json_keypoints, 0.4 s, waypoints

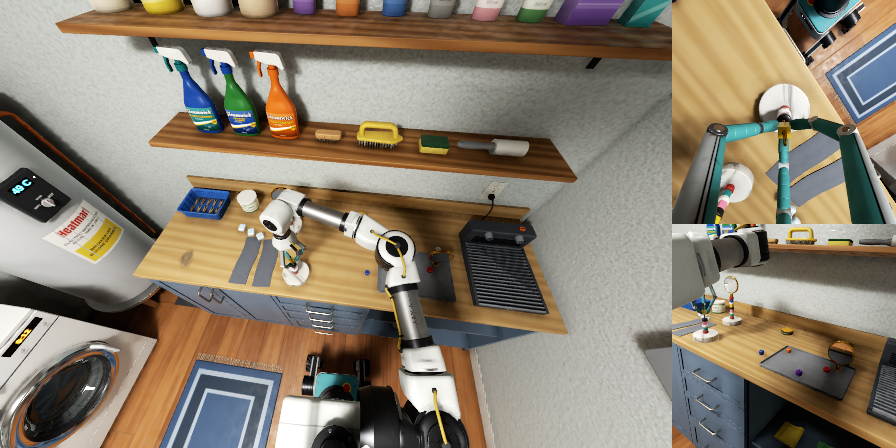R 501 214 138, 0 0 -100, -34 94 0, 16, tips 0 -14 198, 13 8 198, -12 6 199. Camera 109 4 965, 58 4 -82, 7 -100 0
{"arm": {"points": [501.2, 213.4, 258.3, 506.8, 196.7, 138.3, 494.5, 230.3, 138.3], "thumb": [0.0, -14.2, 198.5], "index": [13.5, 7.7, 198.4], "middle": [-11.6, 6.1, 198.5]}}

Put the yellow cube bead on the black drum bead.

{"arm": {"points": [499.8, 213.3, 236.7, 503.5, 203.8, 116.7, 497.0, 223.4, 116.7], "thumb": [1.0, -3.4, 194.6], "index": [0.4, -4.1, 192.4], "middle": [-5.0, 1.3, 196.2]}}
